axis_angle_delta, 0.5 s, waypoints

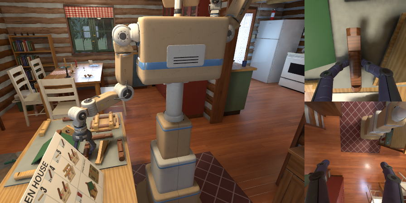R 284 -377 545, 0 0 -100, 0 100 0, 126, tips 0 -74 146, 0 74 147. L -97 525 29, 0 0 -100, 0 -100 0, 23, tips 0 20 145, 0 -20 146. Base. Camera -867 344 635, 89 -21 -40, -24 -97 -1

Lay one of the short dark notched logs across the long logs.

right position: 0.0 0.0 0.0; index: 0.0 0.0 0.0
left position: 3.8 0.3 3.3; rotation: -0.08 -0.17 -0.98 8.4; gripper: 0.9; thumb: 0.0 -2.2 -1.0; index: 0.0 3.3 -1.6
base: 0.0 -0.1 0.0
